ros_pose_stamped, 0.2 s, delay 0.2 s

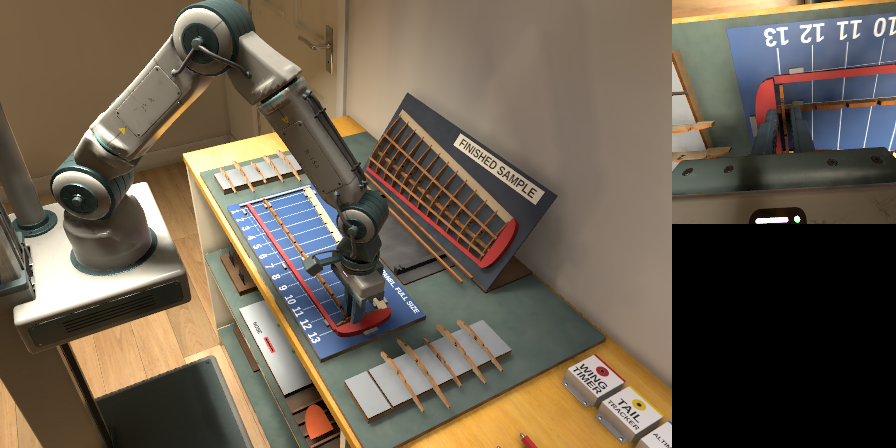R 423 -337 50, -4 0 -100, -1 100 0, 15. Base. Camera 65 -926 801, 37 69 -62, 89 -46 2
pose: {position: {x: 0.4226, y: -0.3372, z: 0.0504}, orientation: {x: 0.005, y: -1.000, z: 0.000, w: 0.018}}
gripper: {position: 0.0146}
base: {forward: 0.0000, left: 0.0000, turn_left: 0.000}

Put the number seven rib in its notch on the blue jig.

pose: {position: {x: 0.4225, y: -0.3363, z: 0.0562}, orientation: {x: 0.005, y: -1.000, z: 0.000, w: 0.018}}
